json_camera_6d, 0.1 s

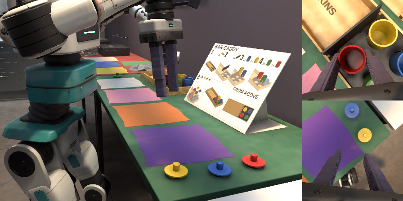R 41 -28 662, 11 97 22, -54 24 -81, 51. L 91 -114 1451, 8 75 65, 97 8 -21, 55. Base. Camera 361, 1 -96 -29
{"right": {"position": [0.041, -0.028, 0.662], "rotation": [0.838, 0.029, -0.545, -0.535, 0.240, -0.810], "gripper": 0.051}, "left": {"position": [0.091, -0.114, 1.451], "rotation": [0.217, -0.651, 0.727, 0.973, 0.085, -0.214], "gripper": 0.055}, "base": [0.000, 0.000, 0.000]}

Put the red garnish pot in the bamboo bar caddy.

{"right": {"position": [0.041, -0.028, 0.662], "rotation": [0.838, 0.029, -0.545, -0.535, 0.240, -0.810], "gripper": 0.051}, "left": {"position": [0.091, -0.114, 1.452], "rotation": [0.217, -0.650, 0.728, 0.973, 0.085, -0.214], "gripper": 0.065}, "base": [0.000, 0.000, 0.000]}
